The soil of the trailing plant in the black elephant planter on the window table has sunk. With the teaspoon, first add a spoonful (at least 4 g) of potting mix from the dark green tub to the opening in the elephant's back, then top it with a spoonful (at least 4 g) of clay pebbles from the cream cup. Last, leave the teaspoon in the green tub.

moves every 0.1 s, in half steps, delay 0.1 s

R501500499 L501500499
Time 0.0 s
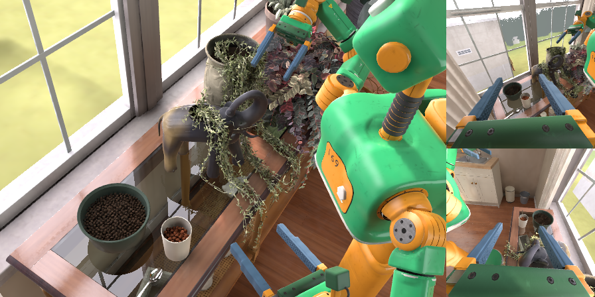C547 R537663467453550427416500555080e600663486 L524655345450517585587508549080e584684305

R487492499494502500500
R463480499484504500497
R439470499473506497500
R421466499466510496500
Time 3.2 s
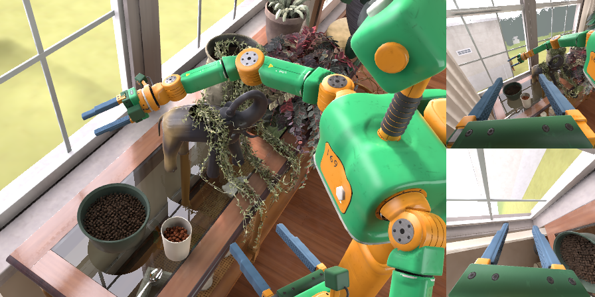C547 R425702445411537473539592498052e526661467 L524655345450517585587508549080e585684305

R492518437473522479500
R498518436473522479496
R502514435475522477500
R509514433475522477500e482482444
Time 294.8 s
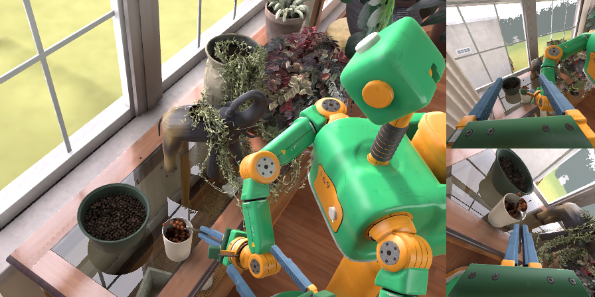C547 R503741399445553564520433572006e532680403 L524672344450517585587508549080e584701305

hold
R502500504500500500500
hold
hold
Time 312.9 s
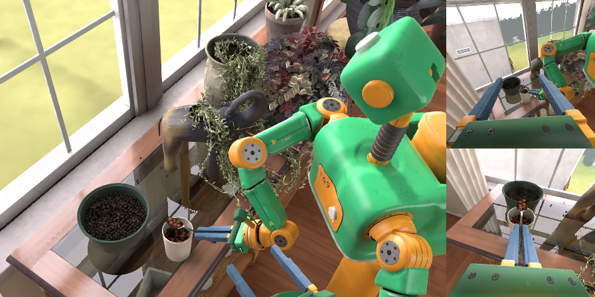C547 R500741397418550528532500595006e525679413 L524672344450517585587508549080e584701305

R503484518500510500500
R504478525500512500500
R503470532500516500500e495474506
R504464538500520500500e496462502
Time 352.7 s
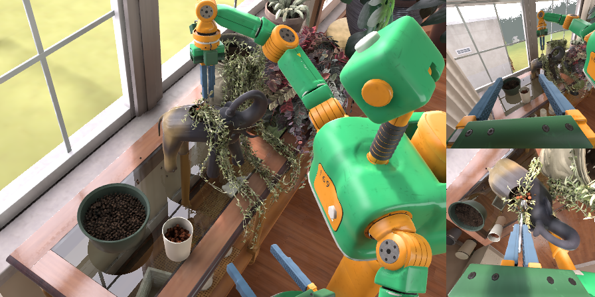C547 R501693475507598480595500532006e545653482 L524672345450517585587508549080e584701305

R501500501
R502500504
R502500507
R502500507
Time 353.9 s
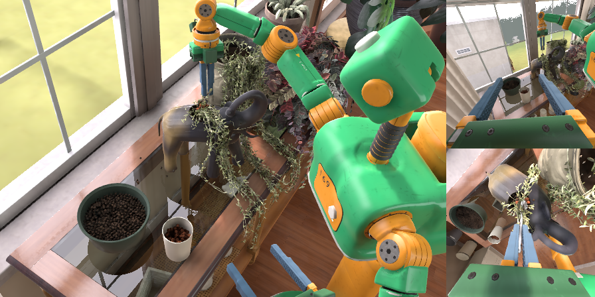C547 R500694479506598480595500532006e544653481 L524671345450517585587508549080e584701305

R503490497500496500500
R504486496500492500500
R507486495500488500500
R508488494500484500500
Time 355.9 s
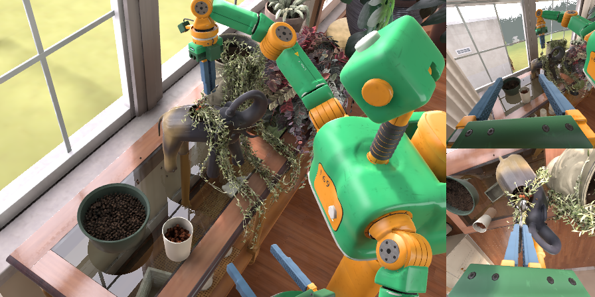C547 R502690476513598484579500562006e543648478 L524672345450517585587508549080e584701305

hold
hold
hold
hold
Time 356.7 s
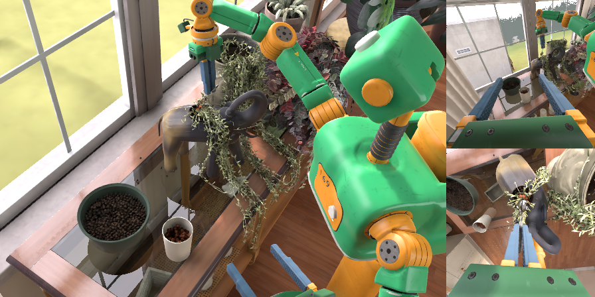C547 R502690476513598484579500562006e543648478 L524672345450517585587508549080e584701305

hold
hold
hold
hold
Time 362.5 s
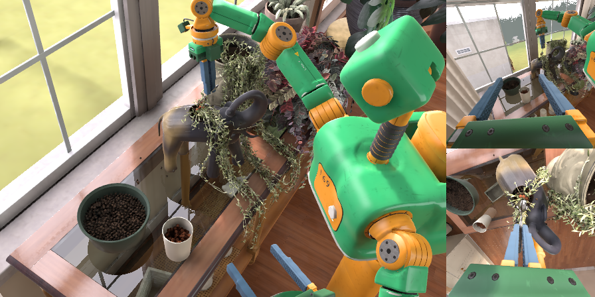C547 R502690476513598484579500562006e543648478 L524672345450517585587508549080e584701305

hold
hold
hold
hold
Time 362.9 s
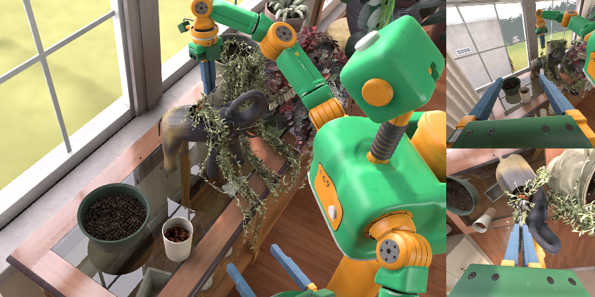C547 R502690476513598484579500562006e543648478 L524672345450517585587508549080e584701305

hold
hold
hold
hold
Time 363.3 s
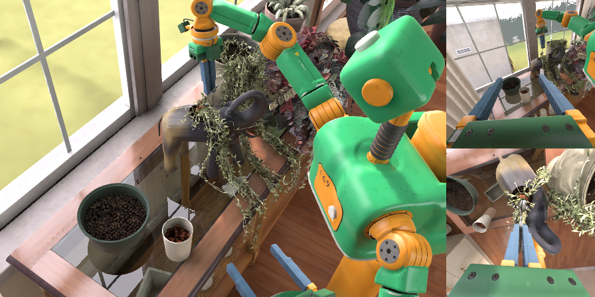C547 R502690476513598484579500562006e543648478 L524672345450517585587508549080e584701305

hold
hold
hold
hold
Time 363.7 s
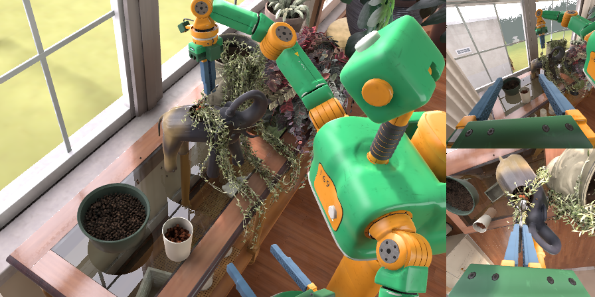C547 R502690476513598484579500562006e543648478 L524672345450517585587508549080e584701305

hold
hold
hold
hold
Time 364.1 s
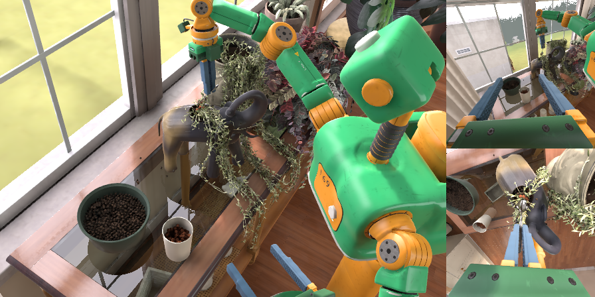C547 R502690476513598484579500562006e543648478 L524672345450517585587508549080e584701305

hold
hold
hold
hold
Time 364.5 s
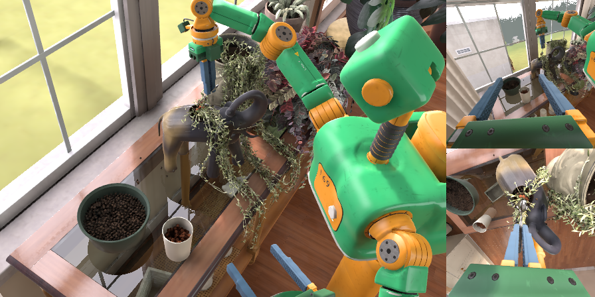C547 R502690476513598484579500562006e543648478 L524672345450517585587508549080e584701305

hold
hold
hold
hold
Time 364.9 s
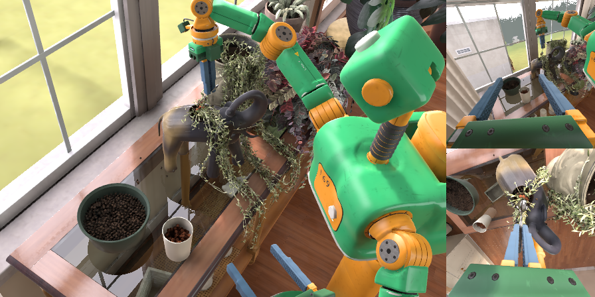C547 R502690476513598484579500562006e543648478 L524672345450517585587508549080e584701305

hold
hold
hold
hold
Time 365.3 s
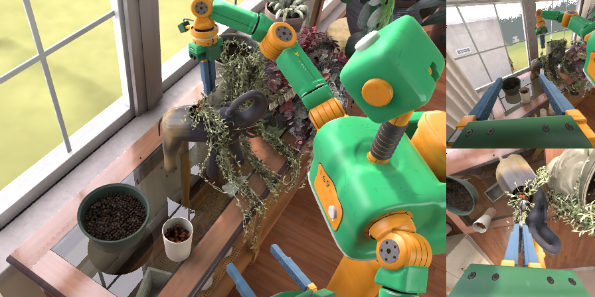C547 R502690476513598484579500562006e543648478 L524672345450517585587508549080e584701305

hold
hold
hold
hold
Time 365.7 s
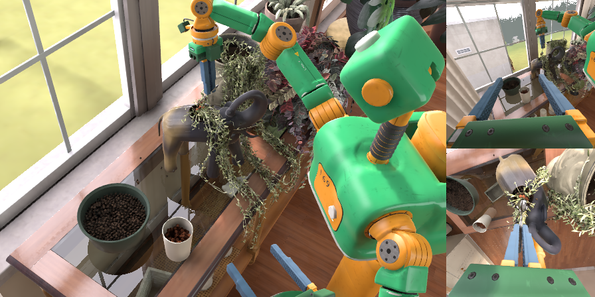C547 R502690476513598484579500562006e543648478 L524672345450517585587508549080e584701305

hold
hold
R507502501500492500500
R513504503500482500500
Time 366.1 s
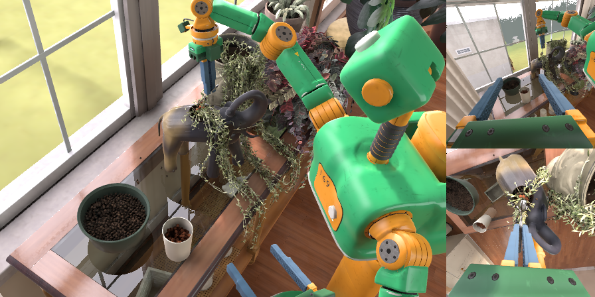C547 R502690476513598484577500563006e543648478 L524672345450517585587508549080e584701305

R517508507500474500500
R519510509500470500500
R517510507500472500500
R513508506500478500500
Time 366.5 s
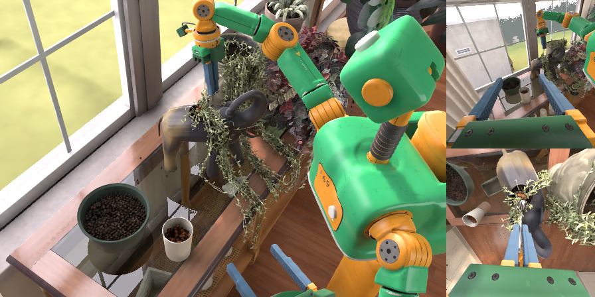C547 R505692478516598487564500577006e544650480 L524671345450517585587508549080e584701305

R509508502500484500500
R506508502500488500500
R504506501500492500500
R503504503500494500500
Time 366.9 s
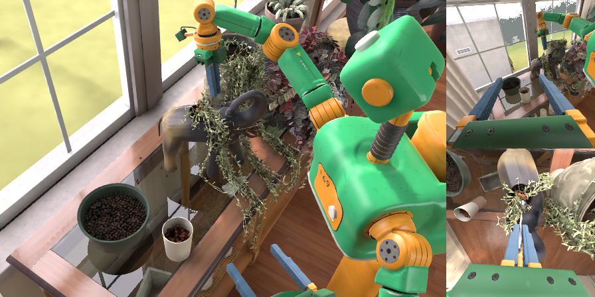C547 R506693479517598488556500583006e545651481 L524672345450517585587508549080e584701305

R501500501
R499498501500496500500
R496498504
R495500506501498501500
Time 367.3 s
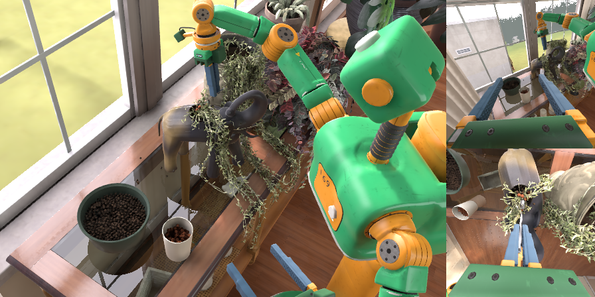C547 R506694480518598489554500584006e543650480 L524672345450517585587508549080e584701305

R496500504501498501500
R496498504
R495498503
R495500503
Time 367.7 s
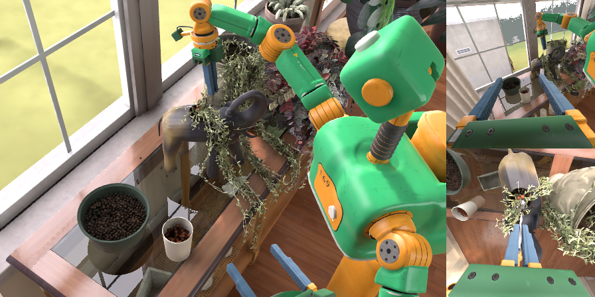C547 R504693481518598489553500585006e542650478 L524671345450517585587508549080e584701305

R495502503
R495502503
R495502503
R497502503
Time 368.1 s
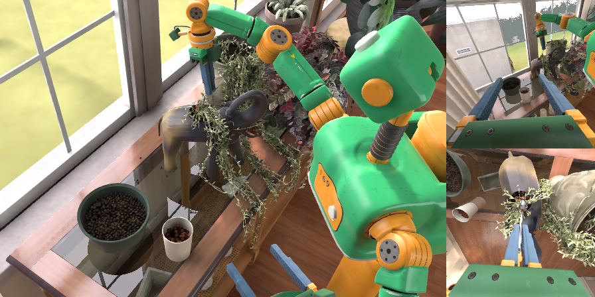C547 R502694481518598489553500585006e540650477 L524672345450517585587508549080e584701305

hold
R503496500501498501500
R505490497500496500500
R508486497500492500500e501486493
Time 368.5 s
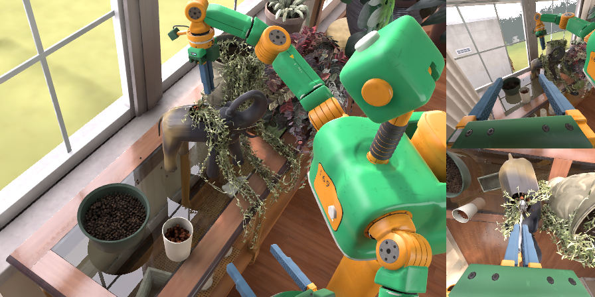C547 R502693482518598490552500586006e539650476 L524671345450517585587508549080e584701305

R511488494500490500500e505484494
R512490492500490500500e508488499
R515494492499488499500
R515500492497486500500
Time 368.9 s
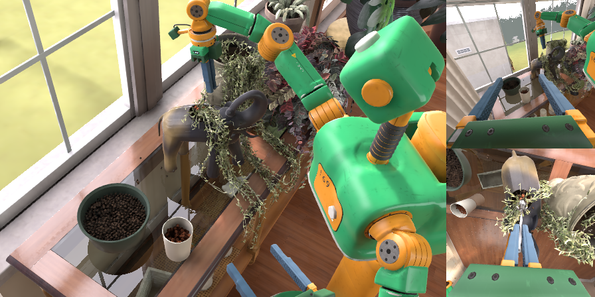C547 R504691481519598491545500589006e541647476 L524671345450517585587508549080e584701305

R514504493499486501500
R512504495500488500500
R508504497500490500500
R506508500500494500500
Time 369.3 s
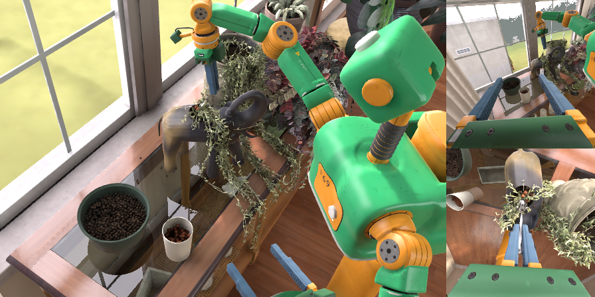C547 R506692480519598492537500593006e544648479 L524671345450517585587508549080e584701305

R504510501500496500500
R504510501500496500500
R503506500500496500500
R500502500500496500500
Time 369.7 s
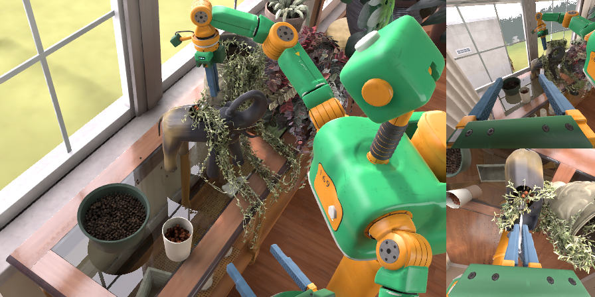C547 R506694480520598493534500594006e544649479 L524671345450517585587508549080e584701305

R499500501500496500500
R496498502500496500500
R496498502
R494500500501498501500e488506495
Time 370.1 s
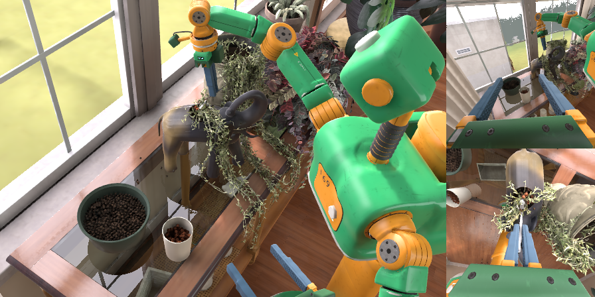C547 R505694480520598493531500595006e542649478 L524672345450517585587508549080e584701305

R494500500
R496500502
R496500502
R494500500
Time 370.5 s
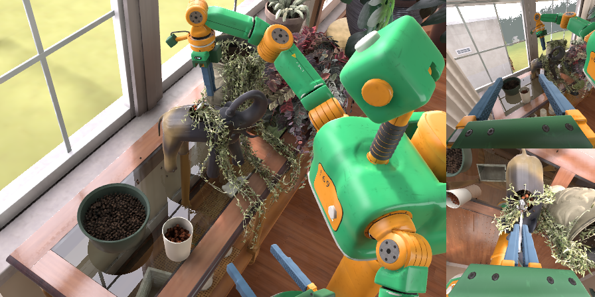C547 R503694481520598494531500595006e541649477 L524671345450517585587508549080e584701305

R494500500
R494502500
R496502502
R499500501
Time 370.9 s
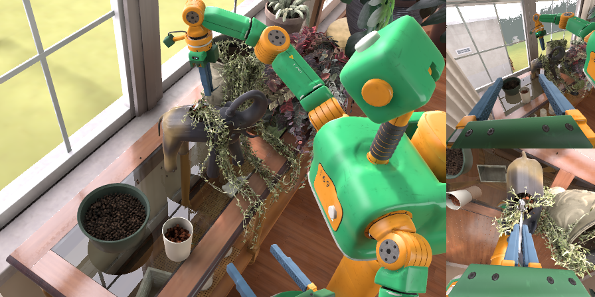C547 R501695481520598494531500595006e538649475 L524672345450517585587508549080e584701305

R501496499
R504492498500502500500
R505488497500506500500
R507484495500510500500
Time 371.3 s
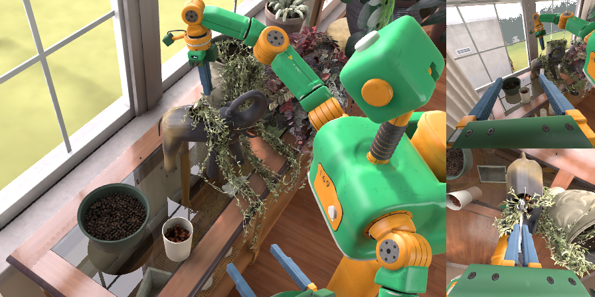C547 R501693481520598493533500595006e538649475 L524672345450517585587508549080e584701305

R507484495500512500500
R505486494500514500500
R506488490500518500500
R505490486500522500500e505488497
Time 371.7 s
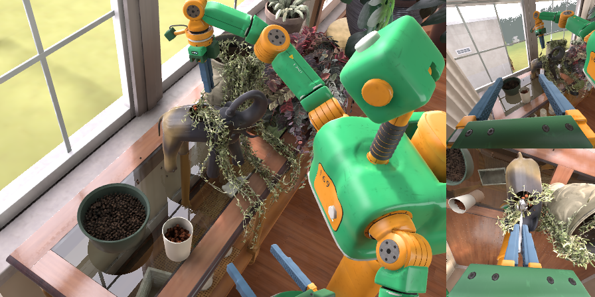C547 R502690480519598491542500591006e539647474 L524672345450517585587508549080e584701305

R505494488499520499500e504490496
R504496490500516500500e501494499
hold
R503498497
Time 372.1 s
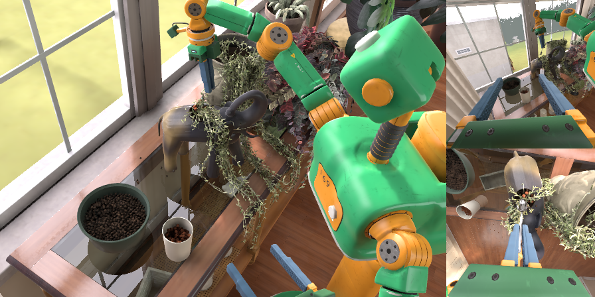C547 R502689478518598490552500585006e540646474 L524672345450517585587508549080e584701305

hold
hold
hold
hold
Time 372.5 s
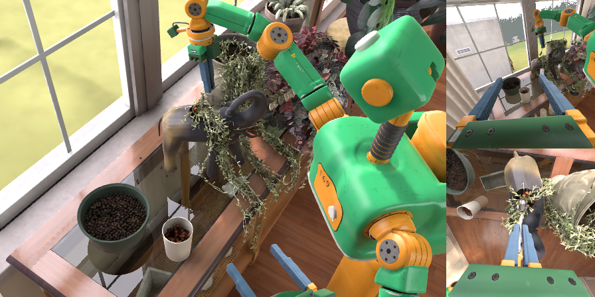C547 R502689478518598489552500585006e540646474 L524672345450517585587508549080e584701305

hold
hold
hold
hold
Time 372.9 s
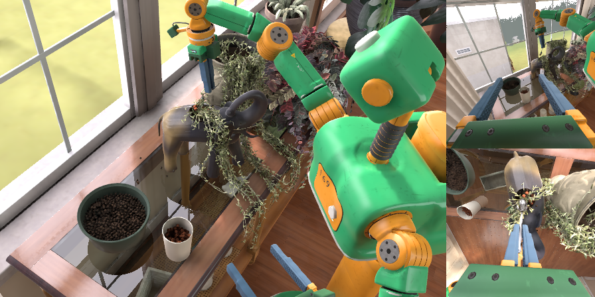C547 R502689478518598489552500585006e540646474 L524672345450517585587508549080e584701305

hold
hold
hold
hold
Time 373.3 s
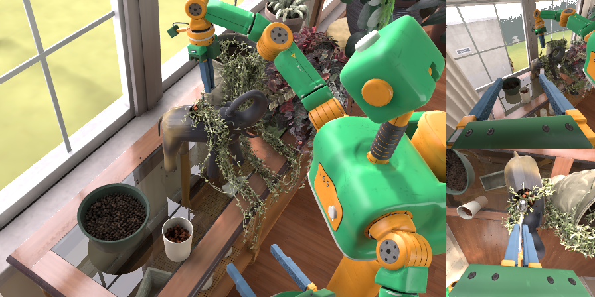C547 R502689478518598489552500585006e540646474 L524672345450517585587508549080e584701305

hold
hold
hold
hold
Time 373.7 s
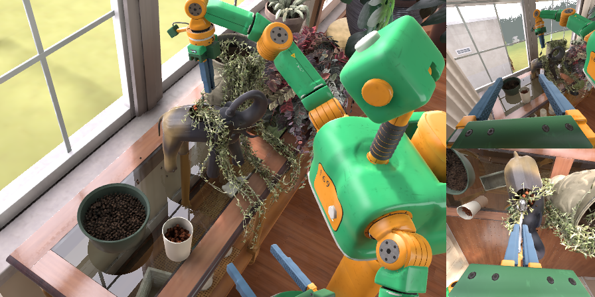C547 R502689478518598489552500585006e540646474 L524672345450517585587508549080e584701305

hold
hold
hold
hold
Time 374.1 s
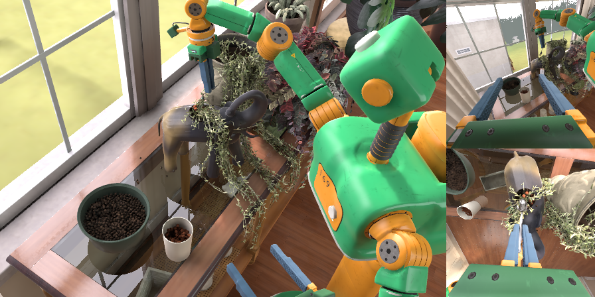C547 R502689478518598489552500585006e540646474 L524672345450517585587508549080e584701305

hold
hold
hold
hold
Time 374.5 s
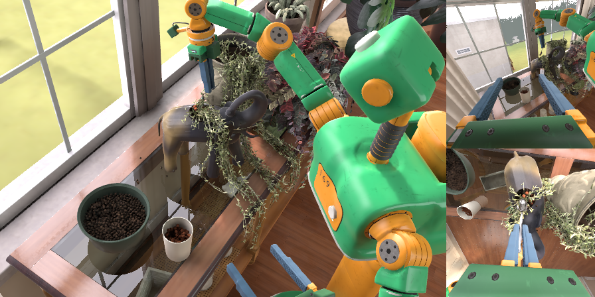C547 R502689478518598489552500585006e540646474 L524672345450517585587508549080e584701305

hold
hold
hold
hold
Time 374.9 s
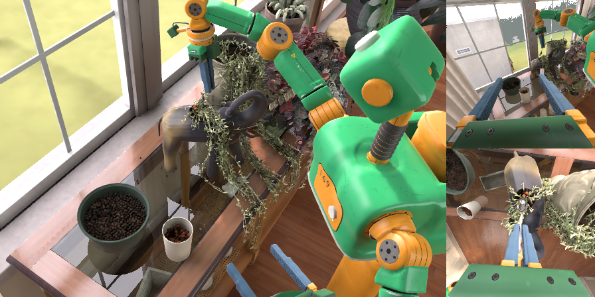C547 R502689478518598489552500585006e540646474 L524672345450517585587508549080e584701305

hold
hold
hold
hold
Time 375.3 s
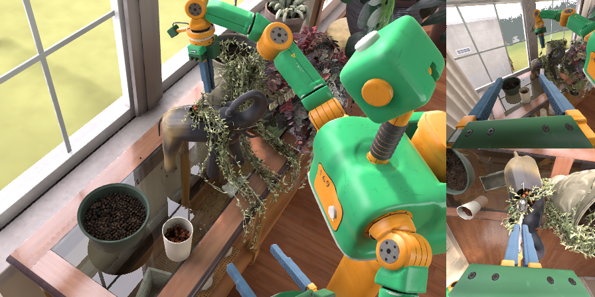C547 R502689478518598489552500585006e540646474 L524672345450517585587508549080e584701305

hold
hold
hold
hold
hold
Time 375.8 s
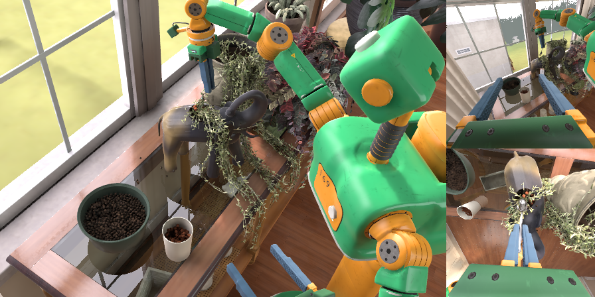C547 R502689478518598489552500585006e540646474 L524672345450517585587508549080e584701305

hold
hold
hold
hold
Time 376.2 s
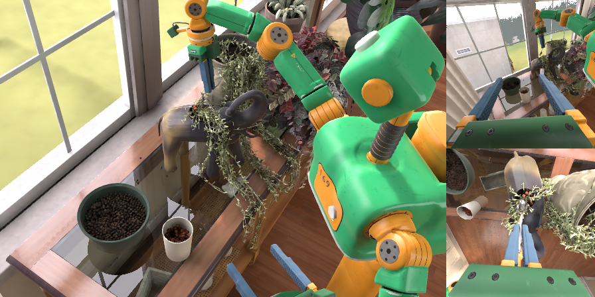C547 R502689478518598489552500585006e540646474 L524672345450517585587508549080e584701305

hold
hold
hold
hold
hold
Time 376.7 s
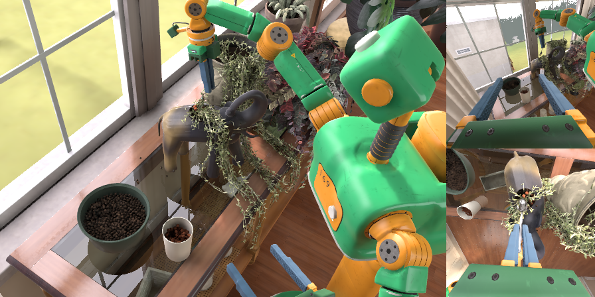C547 R502689478518598489552500585006e540646474 L524672345450517585587508549080e584701305

hold
hold
hold
hold
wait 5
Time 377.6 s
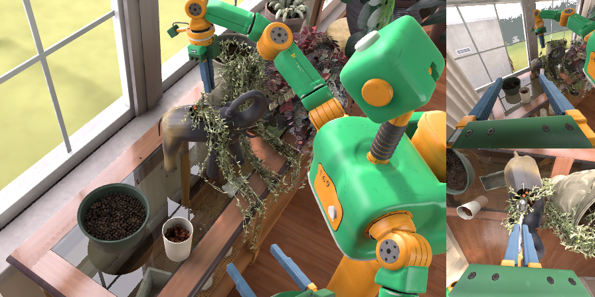C547 R502689478518598489552500585006e540646474 L524672345450517585587508549080e584701305

hold
hold
hold
hold
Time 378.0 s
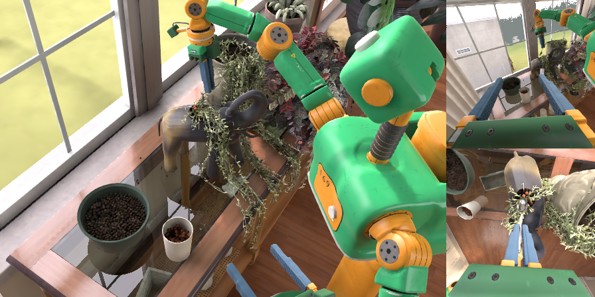C547 R502689478518598489552500585006e540646474 L524672345450517585587508549080e584701305

hold
hold
R507502504500494500500
R510506506500486500500
R515510510500478500500
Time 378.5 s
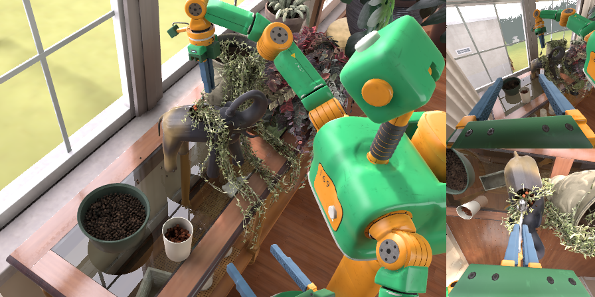C547 R503690478518598490550500587006e540646475 L524672345450517585587508549080e584701305

R515512513500474500500
R512512511500476500500
R507512507500482500500
R506512502500490500500e501514508
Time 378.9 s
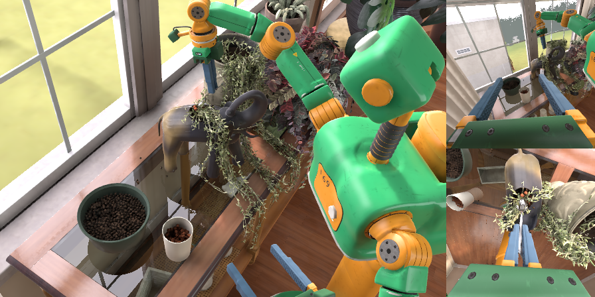C547 R505692481520598493534500594006e542647477 L524671345450517585587508549080e584701305

R504510501500494500500e499514507
hold
R500500500
R499500499
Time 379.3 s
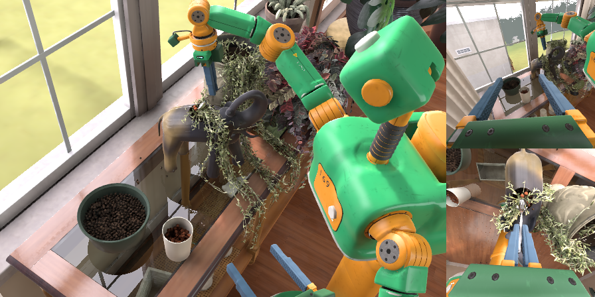C547 R505694481520598494531500595006e542649478 L524671345450517585587508549080e584701305

R496500499
R496498499
R496498499
R496500499
